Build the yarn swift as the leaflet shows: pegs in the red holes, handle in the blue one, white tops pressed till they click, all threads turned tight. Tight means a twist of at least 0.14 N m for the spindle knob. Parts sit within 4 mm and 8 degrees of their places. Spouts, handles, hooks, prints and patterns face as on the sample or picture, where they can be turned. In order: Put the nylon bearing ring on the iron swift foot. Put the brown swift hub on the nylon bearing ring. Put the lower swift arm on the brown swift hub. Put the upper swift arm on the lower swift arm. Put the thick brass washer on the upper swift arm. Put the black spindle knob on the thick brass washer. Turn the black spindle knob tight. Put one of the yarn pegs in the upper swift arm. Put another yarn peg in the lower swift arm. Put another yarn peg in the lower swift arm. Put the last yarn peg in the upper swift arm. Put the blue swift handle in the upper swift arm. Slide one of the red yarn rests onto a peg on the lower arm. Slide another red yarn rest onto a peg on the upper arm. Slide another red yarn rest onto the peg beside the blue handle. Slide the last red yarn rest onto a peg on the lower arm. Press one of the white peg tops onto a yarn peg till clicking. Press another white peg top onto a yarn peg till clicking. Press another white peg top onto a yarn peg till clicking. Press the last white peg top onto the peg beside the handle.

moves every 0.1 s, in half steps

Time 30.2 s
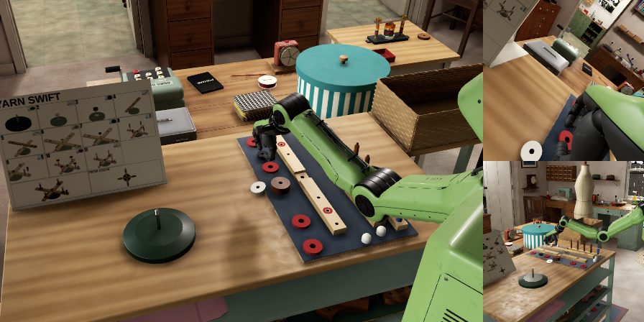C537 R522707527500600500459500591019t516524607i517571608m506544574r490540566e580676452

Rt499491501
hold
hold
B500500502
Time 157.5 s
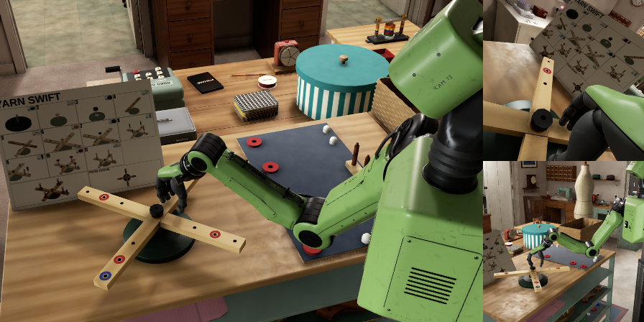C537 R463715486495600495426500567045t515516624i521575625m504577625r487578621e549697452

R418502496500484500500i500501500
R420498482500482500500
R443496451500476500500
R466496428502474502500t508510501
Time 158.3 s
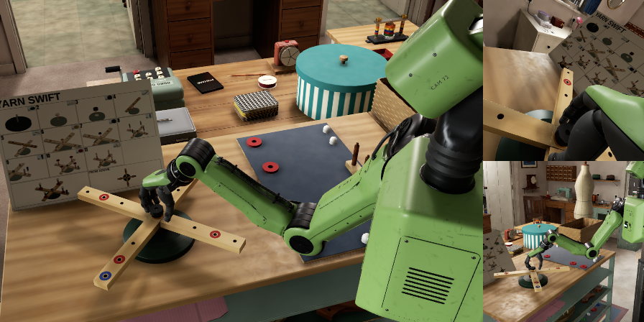C537 R459715479495600495419499559050t515517624i522583626m504582626r487578621e544697447

R563500538500524500500
R545502551500524498500i497489499m500495499
R496502538500510498500i498488499m500499500
R443502514498494498500i500498500
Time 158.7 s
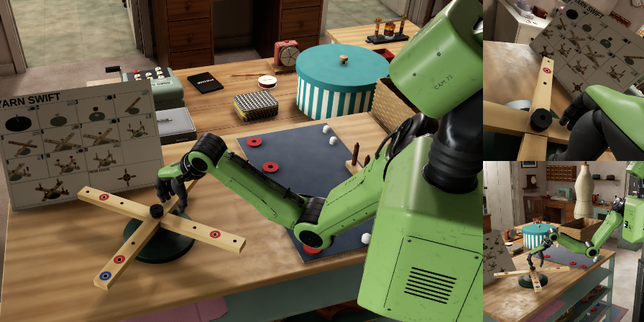C537 R463715487495600495426500567045t515516624i520575625m504577625r487578621e549697452

R416502494500484498500
R416498480502480500500
R443496451502476502500i500501500
R468496429499476504500t510509501
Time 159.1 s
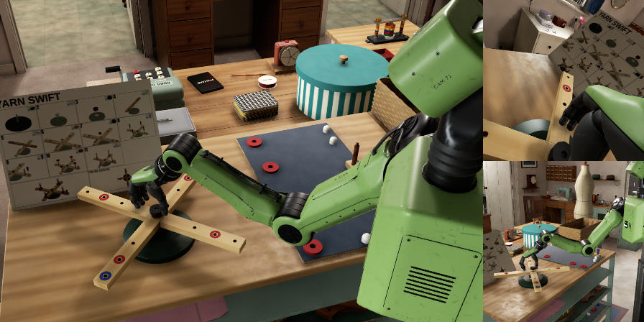C537 R449715480496600494416500554055t506507624i521577625m504577625r487578621e537691449

R505498452500492502500t518514502
R549504497500510500500t506506500
R578502522500518500500t500501500
R583498528500520500500t498499500
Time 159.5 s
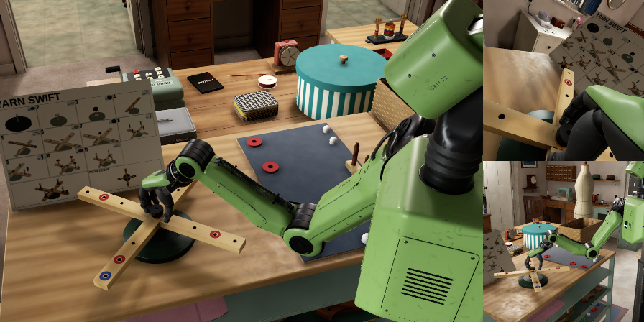C537 R459715478495600495419499559050t516518624i523582626m504583626r487578621e544697447

R565500540500524498500
R548502556501526496500t499499500i497490500m500492499
R502500541500512498500i497486500m500498500
R445500514500494500500i499496500
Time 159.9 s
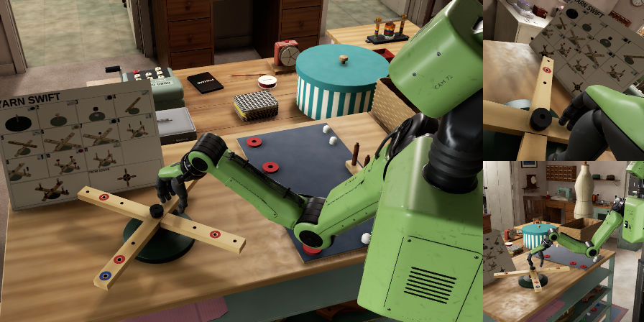C537 R463715487495600495426500567044t515517624i521575626m504577625r487578621e549697452

R414500493500484500500i500501500
R414500479500480500500
R443498451500476500500
R470496431502474502500t510509501
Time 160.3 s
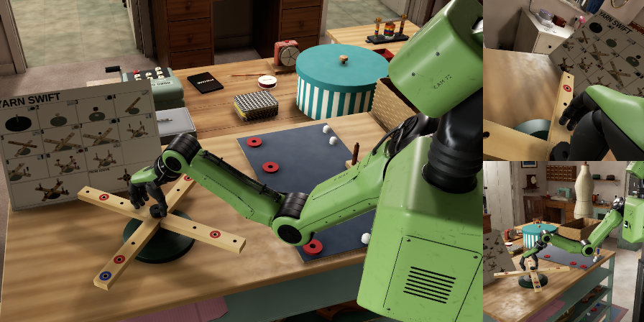C537 R449715479497600494416501554053t509509624i521577626m504577625r487578621e537691449

R509498467510478497500t514514501
R550502517520484489500t504505500
R548500529522482489500t500501500
R523500511520474491500t498499500
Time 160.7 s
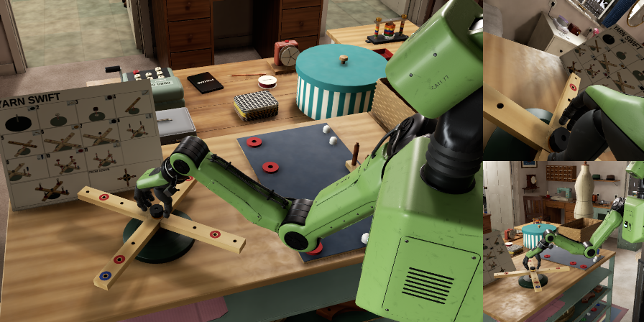C537 R456715481503600507409500540045t516517624i521577626m504577625r487578621e541695447

R502500498519470493500
R495502493519472493500
R499502496511482496500t500499500
hold
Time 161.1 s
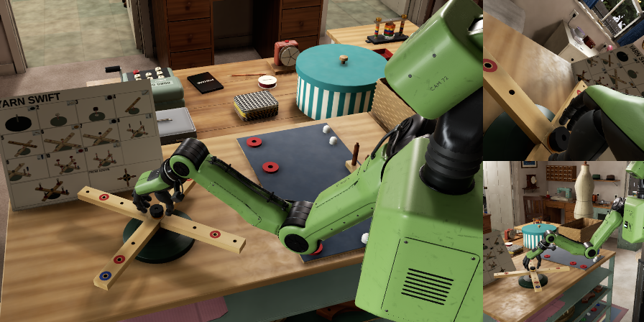C537 R456715480505598519403500525045t515517624i521577626m504577625r487578621e541695446

hold
R500500500500500500500
Rt500504500i500495500m500495500r500496500
Rt500512500i500488500m500488500r500488500
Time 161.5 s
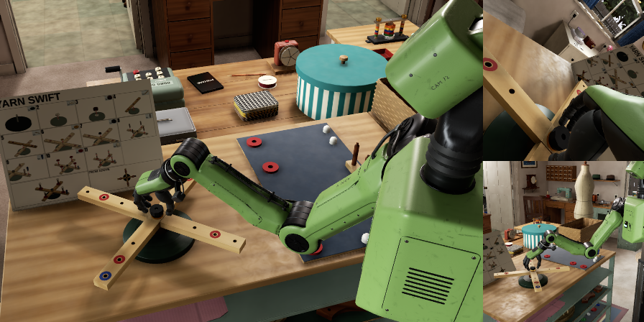C537 R456715480505598519403500525040t515519624i521574626m504574626r487576621e541695446

R500498500t500512500i500487500m500488500r500488500
Rt500509500i500494500m500494500r500494500
Rt500500499m500499499r500494500
Rt501508498i499493498m500497499r500495500
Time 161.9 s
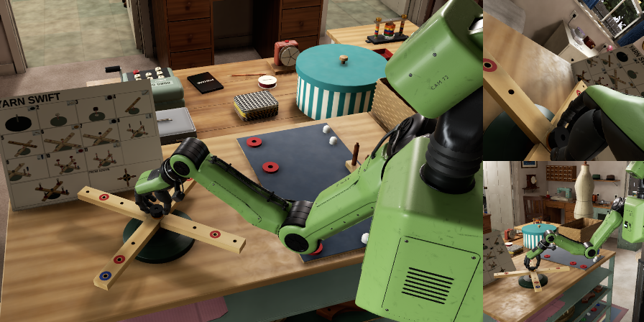C537 R456715481505598519403500525029t515525624i521569626m504568626r487564622e541695446

Rt502516495i499488496m500494497
Rt502521494i499485496m500493497
R502500498500502500500
R502498500493510503500t502520494m501493498r500499500
R502498502487520504500i499485496
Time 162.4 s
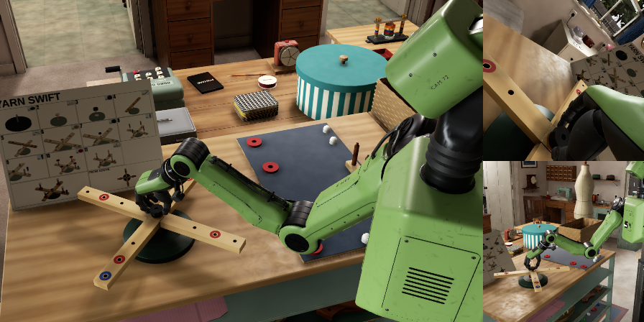C537 R456715480504599516404500528026t514527624i521569626m504567625r487561621e541695446

R501498504485524506500
R501498504485526508500
R501500504485526508500
R503500505485526508500t507520494
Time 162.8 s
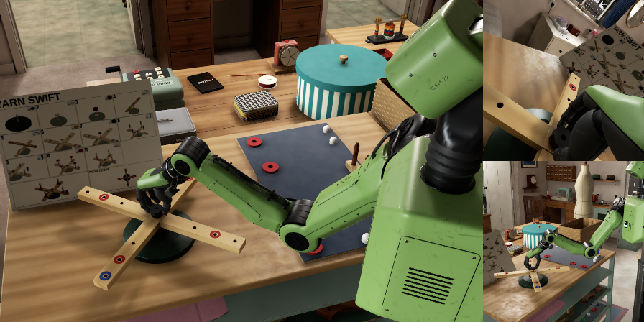C537 R455715480501600504411499545026t510526624i521567626m504567626r487561621e541695447

R503500505485528508500
R503500505484528510500t511521494m500491497
R505498505484526510500
R505500507486526510500
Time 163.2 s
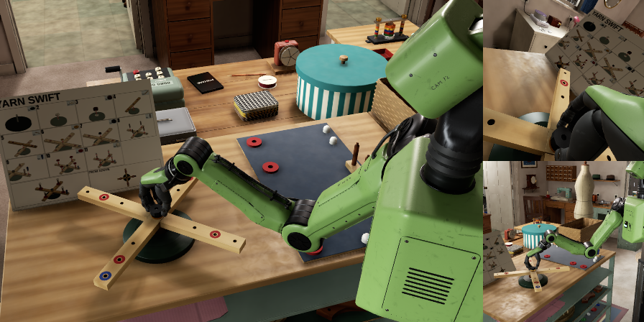C537 R455715480494600493421499561026t511527624i522567626m504568626r487561621e543696448

R505500507486526510500
R507500507488524510500t512521494
R505500507493514507500
R505500505498506502500
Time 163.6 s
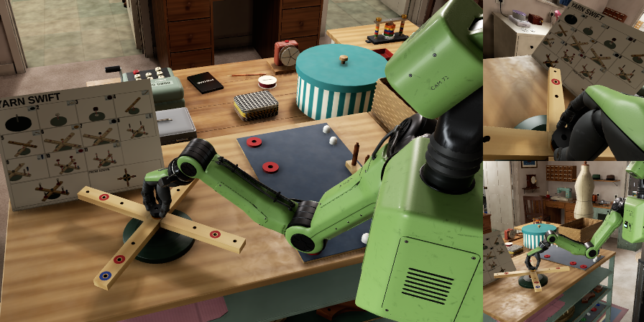C537 R455715480485598487431499572025t511527624i522566626m504568626r487561621e545697448

hold
Rt513521494
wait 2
Rt507511498i499494498m500495499
Rt499500500i500499500m500499500
Rt499499500i500502500m500501500r500502500
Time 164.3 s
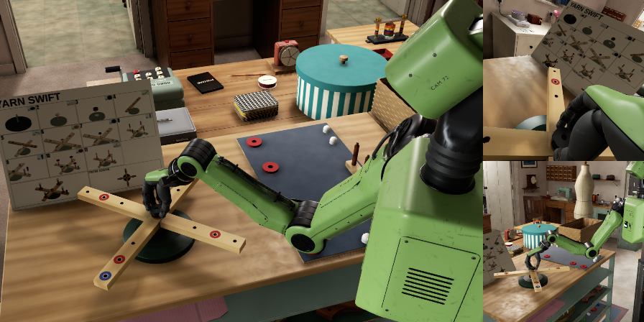C537 R455715480485598487431500573028t511526624i523568626m504569626r487561621e545697448

Rt500497500i500503500m500502500r500503500
R503500505t501497500i499503500m500504500r500505500
Rt501493500i499507500m500507500r500512500
Rt502493500i499507499r500513500
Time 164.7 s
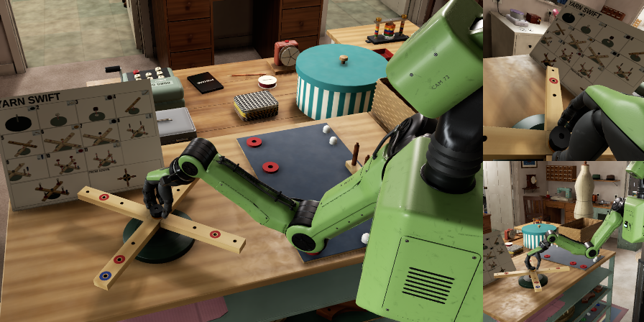C537 R456715481485598487432500573039t512520624i522574626m504575626r487571621e545697449

Rt503495500i499504499m500503499
hold
hold
Rt501500500
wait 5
R500498498
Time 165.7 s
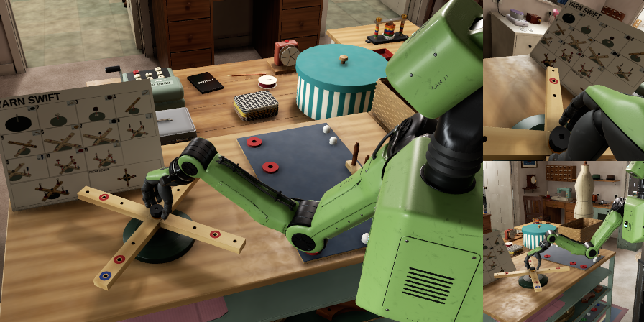C537 R456715481485598487432500573044t515517624i521577625m504577625r487577621e545697449

hold
hold
hold
R500484500
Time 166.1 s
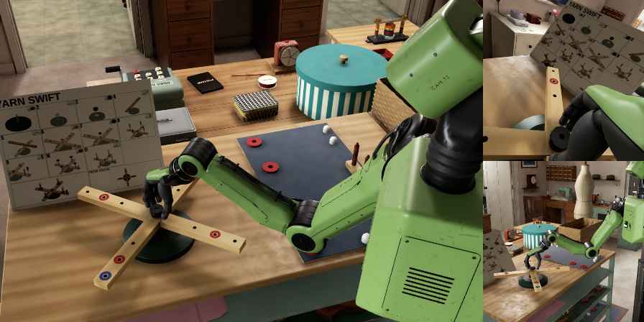C537 R456715481485598487432500573044t515517624i521577625m504577625r487577621e545697449

R500466500
R500456500500502500500
R500462498
R500476500
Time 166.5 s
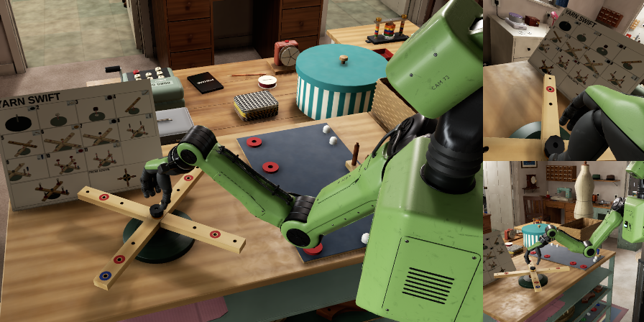C537 R456706481485598487432500574044t515517624i521577625m504577625r487577621e542695450

hold
R500500500
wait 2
Rt500497501i499504501m500495498r500499500
Rt500488502i498514502m500480487r500487496
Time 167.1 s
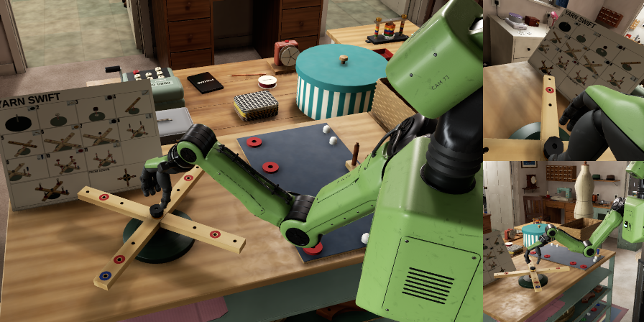C537 R456706481485598487432500574046t515515625i520580626m504573623r487576621e542694450

Rt500479501i496523500m501473472r502468476
Rt500476498i495522497m502475459r503466456
Rt501483497i497513497m502488466r505482455
Rm501498483
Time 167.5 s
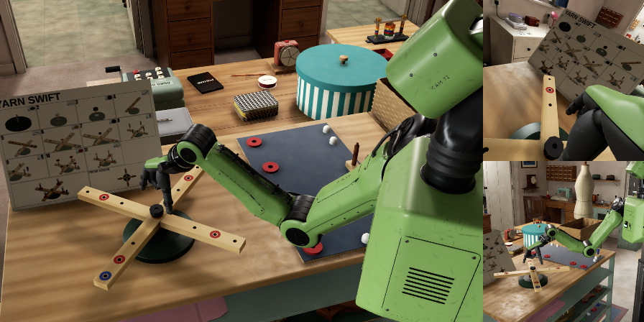C537 R456706481485598487432500574070t515489623i516605624m506544579r491540573e542694450

Rm500500493r499499491
Rr500500496
Rt500504501i500497501m500499498
Rt499512501i499489501r500501498
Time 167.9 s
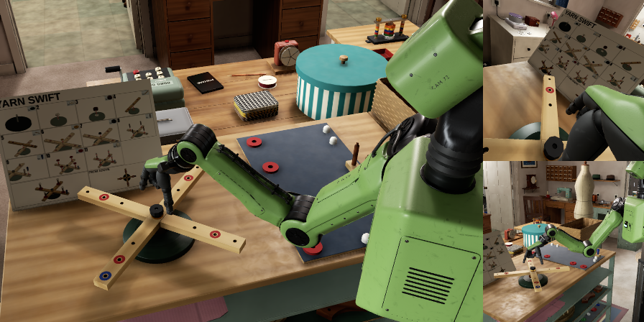C537 R456706481485598487432500574068t515490624i516603625m506544575r490540566e542694450

Rt499513501i499489501
Rt500513500i500487500
Rt500512500i500488500
Rt500513500i500488500
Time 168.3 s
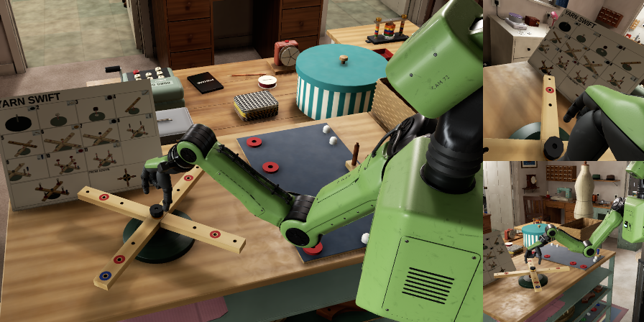C537 R456706481485598487432500574041t515508624i515585625m506544574r490540566e542694450

Rt500513500i500488500
Rt500511500i500488500
Rt500509500i500490500
Rt500507500i500495500
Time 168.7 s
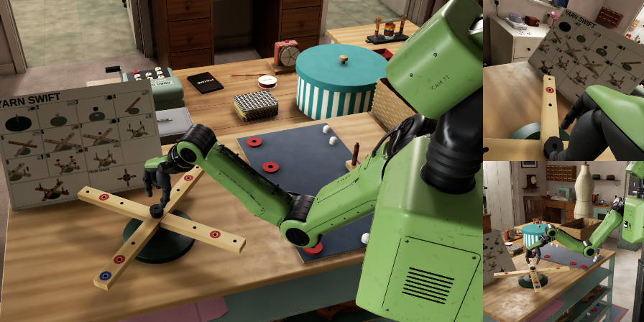C537 R456706481485598487432500574021t515521624i515571625m506543574r490540566e542694450

Rt500502500i500497500
Rt500499500
Rt501505499i501492499m500500499r500500499
Rt501502500i500499500m500501500r500499500
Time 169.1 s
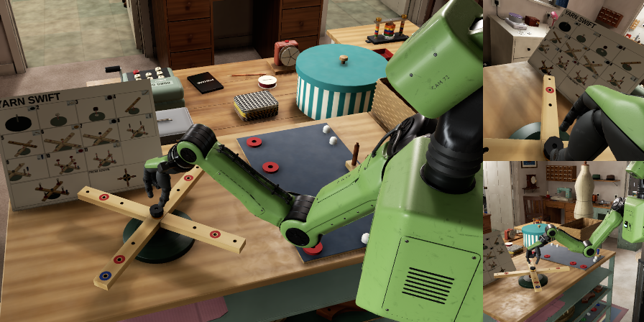C537 R456706481485598487432500574015t515525624i516566625m506543574r490540566e542694450

Rt500501500m500500501
Rm500500501r500500501
hold
B499500499
B493500493
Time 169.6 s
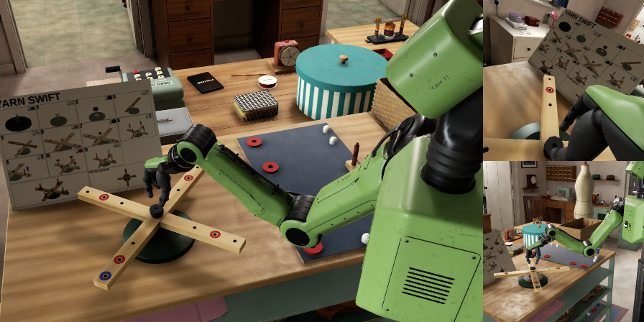C537 R456706481485598487432500574017t515525624i515569625m506544575r490540566e542694450

B482500482
B468501468
B456502456
R510494499 B447502448
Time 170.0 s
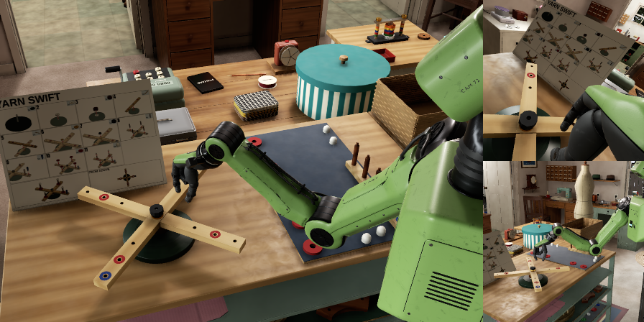C537 R477707488485598488439500579017t515525624i515569625m506544575r490540567e560694449

B442503444
B439503440
B439504440
B442503443
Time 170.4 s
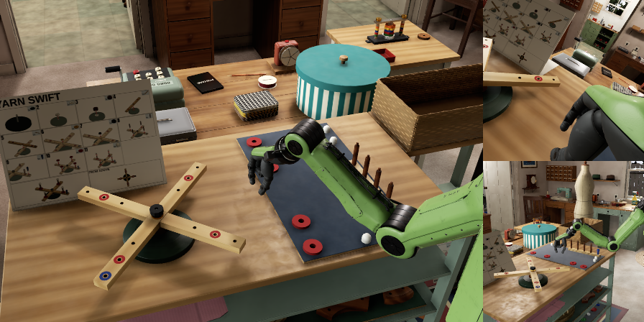C537 R523706495482598491454500589017t515525624i515569625m506544575r490540567e598694442

B448503450
B457502459
B469501470
B481501483
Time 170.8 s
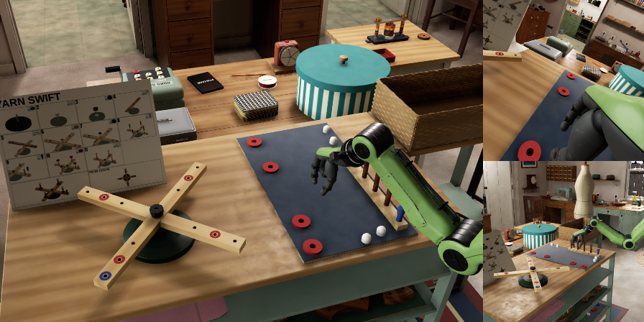C537 R558706494481598494466499594017t515525624i515569625m506544575r490540567e624694433

R492504503
hold
hold
hold
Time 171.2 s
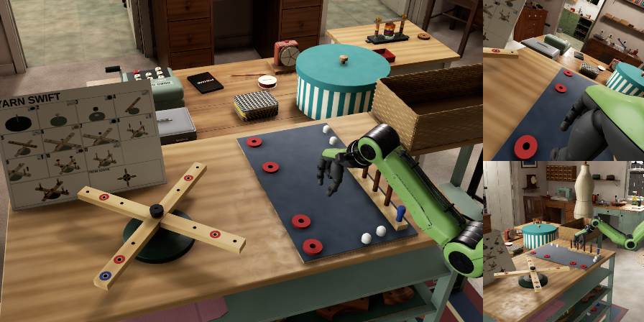C537 R559706494481598493467500594017t515525624i515569625m506544575r490540567e626694432

hold
hold
R500500500
hold
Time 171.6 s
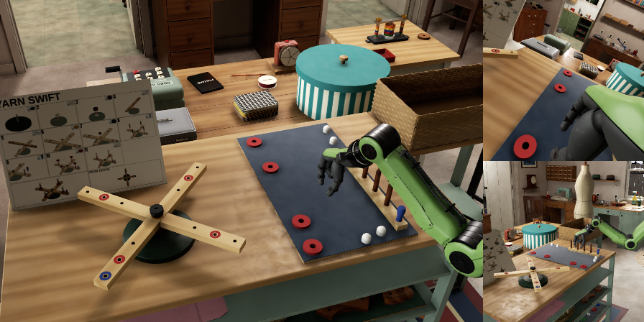C537 R560706494481598494467500594017t515525624i515569625m506544575r490540567e626694432

hold
hold
R529498508501506496500
R558496517499514492500
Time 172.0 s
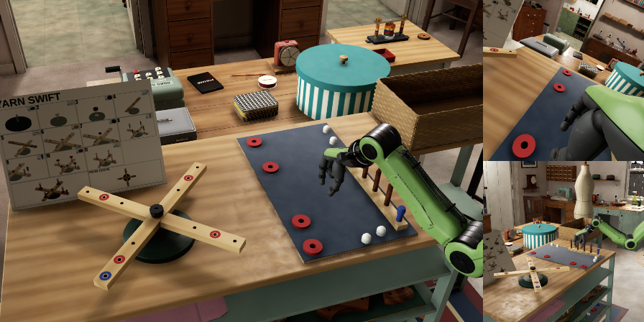C537 R562706495482598494469500595017t515525624i515569625m506544575r490540567e627694432

R579496524497520490500
R593496528499524490500
R599494529502526488500
R599494527502526486500
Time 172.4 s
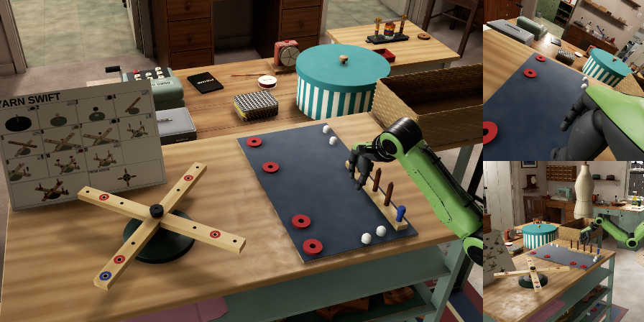C537 R581705500489599496486502599017t515525624i515569625m506544575r490540567e639695437

R599494529502528486500
R597498528502526486500
R578508522504520488500
R556518516503514492500
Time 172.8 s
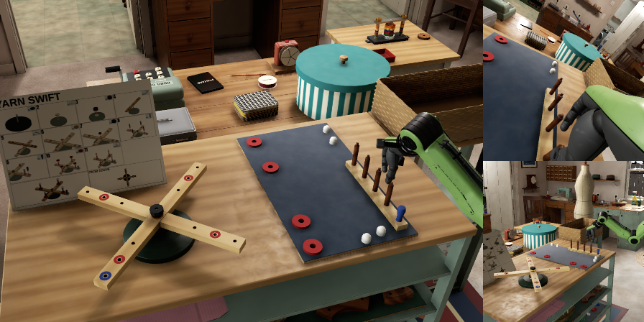C537 R601705506498600499504501600017t515525624i515569625m506544575r490540567e653693442

R529512508
R508504501500502498500
R500500500
hold
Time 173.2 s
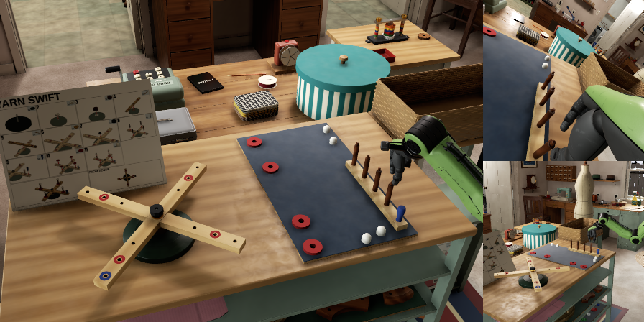C537 R605707507500600500508500600017t515525624i515569625m506544575r490540567e656693442

R500502500
R500520500500496500500
R498538500500494500500
R498546498500494500500
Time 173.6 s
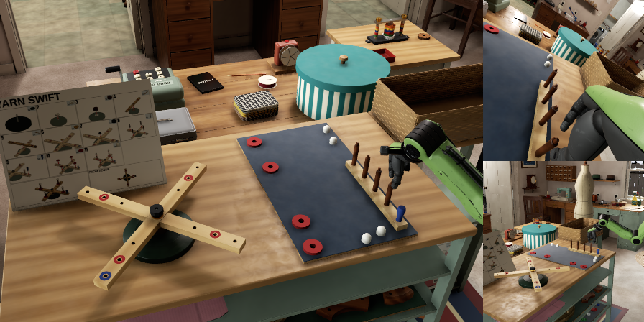C537 R605711507500600500505500600017t515525624i515569625m506544575r490540567e657694440

R498544498500494500500t500504500i500496500
R500536500t500505500i500495500
R500524500500498500500t500505500i500495500
R500512498500498500500t500501500i500498500
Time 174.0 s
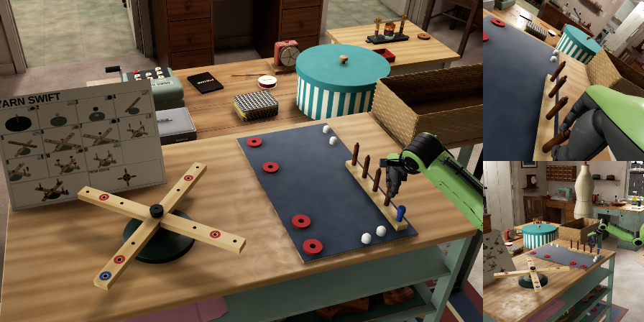C537 R605719507500600500502500600010t515529624i516564626m506544575r490540567e658696438

R498504498t500505499i500494499m500500499r500500499
Rt500502500i500499500
Rt500503499i500496499
Rt500501500i500498500
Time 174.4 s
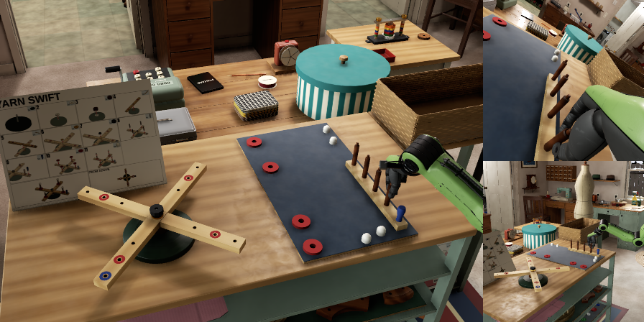C537 R605719507500600500502500600005t515532624i516561625m506544574r490540566e658696437

Rt500503500i500496500m500500501
Rt500502501
R500500500t500501500i500498500
Rt500506498i501494498m500500498r500500499
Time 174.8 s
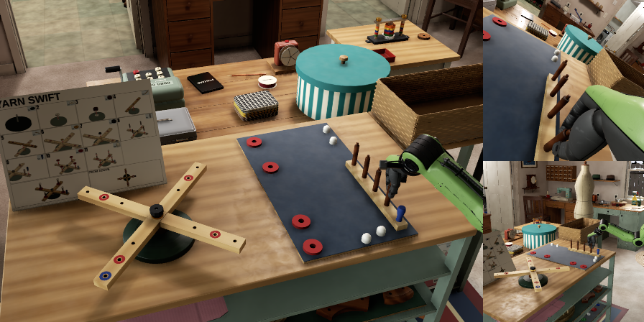C537 R605719507500600500502500600003t515533624i516559626m506544575r490540566e658696437

Rt501511496i502489496m500500497r500500497
Rt501512496i502488495m500500497
Rt501514496i502487495m500500497r500500497
Rm500500497r500500497
Rm500500497
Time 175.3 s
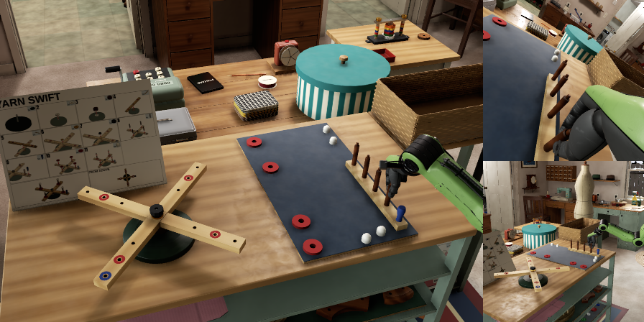C537 R605719507500600500502500600001t515534624i516558625m506544570r490540561e658696437

Rm500500497r500500497
hold
R500496500m500500497r500501497
R500482500500502500500
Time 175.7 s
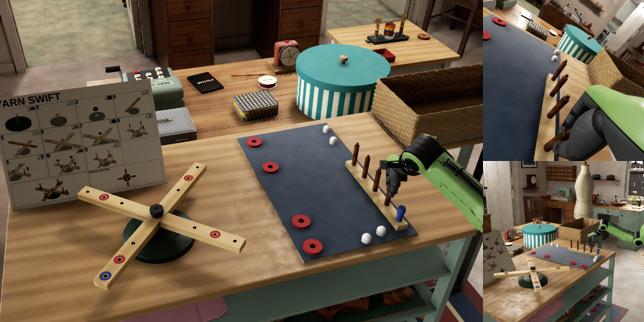C537 R605719507500600500502500600002t515534624i516558625m507544566r490541557e658696437

R500466500500504500500m500500497
R500458500500506500500m500500497r500501499
R500460500
R500476500500502500500
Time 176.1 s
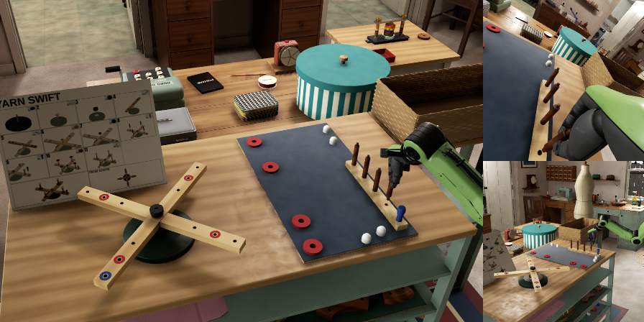C537 R605711507500600500505500600002t515534624i516558625m507544563r490542556e657694440

Rt502513496m500501499r499501499
hold
hold
B500500505
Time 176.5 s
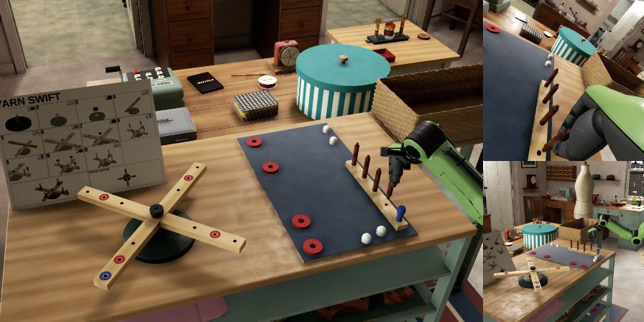C537 R605710507500600500505500600002t515534624i516558625m507545562r489543555e656694441

B500500518
R498500500 B500500537
R496500499 B500500551
B500500558
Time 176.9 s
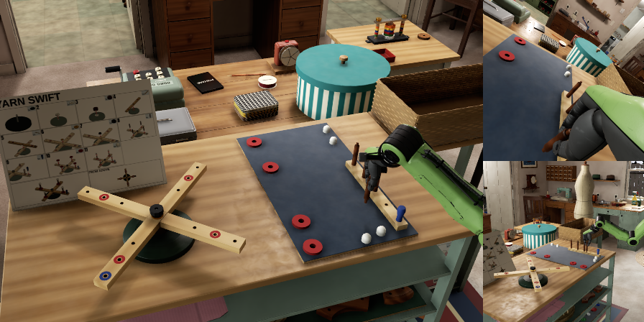C537 R586711502500600500493500600002t515534624i516558625m507545562r489543555e647694442

B500500557
R500498498 B500500548
B499500533
R502500500 B500500515
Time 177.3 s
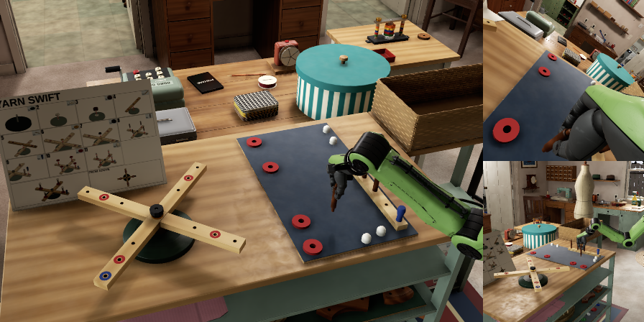C537 R566710494500600500481500598002t516534624i516558625m507545562r489543555e633694442

R504500501 B505500505
B516500504
B528500506
B540500506
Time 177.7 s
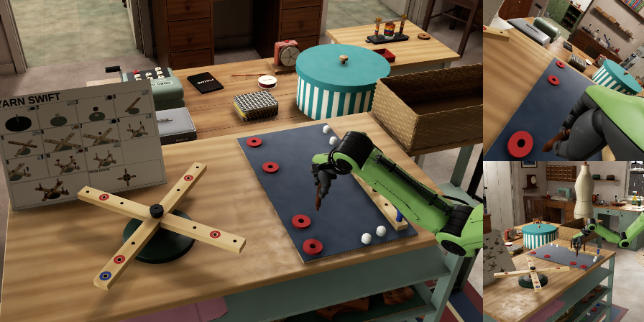C537 R554710495500600500477500597002t515534624i516558625m507545562r489543555e624694445

B550500508
B557500512
B561500515
B562500517
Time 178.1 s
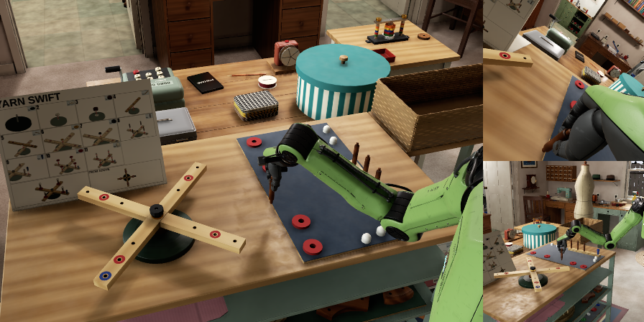C537 R523710502500600500472500596002t515534624i516558625m507545562r489543555e597694455

R498500500 B562500518
B558500518
B552499516
B544499513
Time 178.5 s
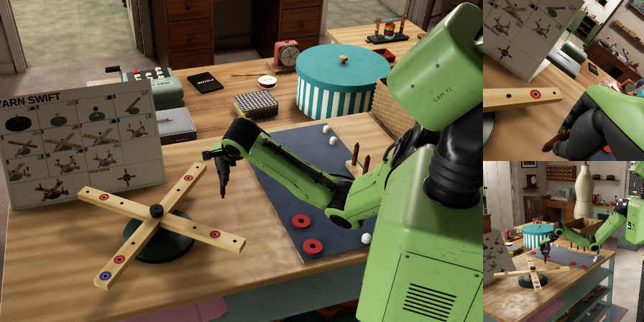C537 R492711507500600500467500595002t515534624i516558625m507545562r489543555e568694464

B534499512
B522499510
hold
hold
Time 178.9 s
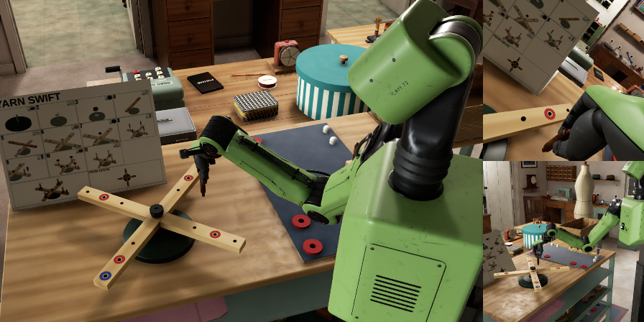C537 R482711508500600500466500594002t516534624i516558625m507545562r489543555e556694467

hold
hold
hold
hold
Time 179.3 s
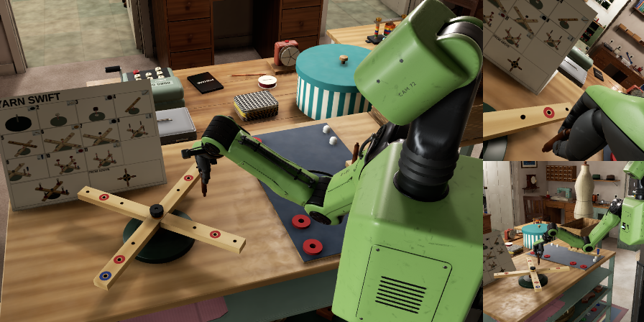C537 R483711507500600500465500594002t516534624i516558625m507545562r489543555e557694467

hold
hold
hold
hold
